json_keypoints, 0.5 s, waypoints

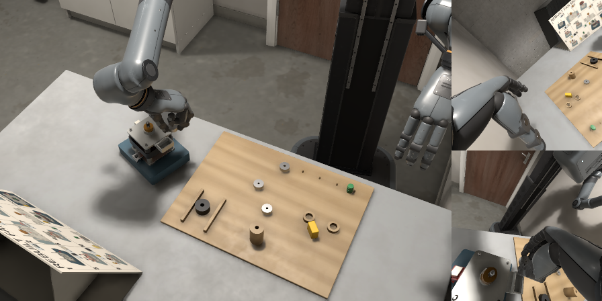R 433 -462 144, 0 1 -100, -61 79 1, 16, tips 17 30 124, 25 63 125, 6 64 125, -14 43 56. L 522 61 316, 0 0 -100, -93 36 0, 96, tips 17 13 122, 29 -106 123, 6 -107 125, -18 -107 121. Base. Camera 1204 -129 1038, -62 -16 -77, -22 98 -3
{"right": {"points": [432.6, -462.7, 263.7, 443.7, -476.4, 143.6, 421.3, -447.6, 143.8], "thumb": [17.1, 30.4, 123.9], "index": [25.0, 63.1, 124.6], "middle": [5.6, 63.5, 124.7], "ring": [-13.6, 43.0, 56.1]}, "left": {"points": [521.9, 61.1, 436.3, 468.0, 82.2, 316.2, 576.0, 39.9, 316.4], "thumb": [16.9, 12.6, 122.0], "index": [29.1, -106.0, 123.5], "middle": [5.6, -106.9, 124.6], "ring": [-18.0, -107.0, 121.0]}, "base": [0.0, 0.0, 0.000]}

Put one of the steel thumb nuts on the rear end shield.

{"right": {"points": [418.8, -482.3, 253.7, 426.2, -489.4, 133.6, 410.6, -473.6, 133.8], "thumb": [18.0, 45.9, 119.0], "index": [24.0, 55.6, 122.7], "middle": [5.6, 56.7, 121.8], "ring": [-13.4, 42.6, 56.4]}, "left": {"points": [521.6, 60.8, 436.6, 467.8, 81.7, 316.5, 575.9, 39.5, 316.7]}, "base": [0.3, 0.0, 0.000]}
